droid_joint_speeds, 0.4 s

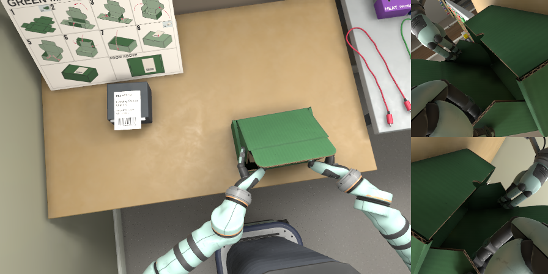R joints 6 23 -25 120 29 -32 -69, 477 -99 950, 97 -3 -23, 5 100 7, 0, tips 13 20 104, 17 31 101, 4 32 102. L joints 21 40 -47 121 -12 -38 -7, 479 84 956, 97 8 -23, -11 99 -9, 0, tips 13 -33 103, 17 -43 104, 4 -45 104. Torso joints 291. Base. Camera 358 208 1810, 20 -3 -98, -14 -99 0

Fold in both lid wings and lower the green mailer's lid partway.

[-0.13, -0.14, -0.04, -0.02, -0.24, 0.18, -0.13, 1.00, 0.000, 0.000, 0.000, 0.000, 0.000, 0.000, 0.000, 0.000, 0.000, -0.10, 0.10, 0.02, -0.01, -0.26, 0.30, -0.04, 1.00, 0.000, 0.000, 0.000, 0.000, 0.000, 0.000, 0.000, 0.000, 0.000, 0.000, 0.000, 0.000, 0.000]
